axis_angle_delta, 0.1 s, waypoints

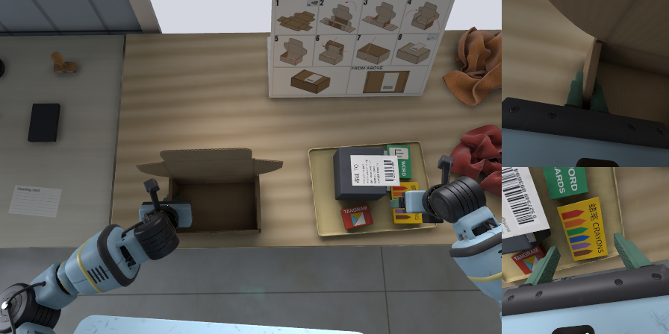R 560 -434 66, 14 0 -99, -1 -100 0, 86. L 586 149 34, 53 2 -84, 2 -100 -1, 9. Base. Camera 390 -44 1023, 27 0 -96, -1 -100 0

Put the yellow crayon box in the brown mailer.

right position: 0.6 0.0 -4.1; rotation: -0.23 -0.94 -0.23 0.2
left position: 0.0 0.0 -0.1; rotation: 0.94 0.34 0.00 0.3; gripper: 0.6
base: -0.1 0.0 0.0
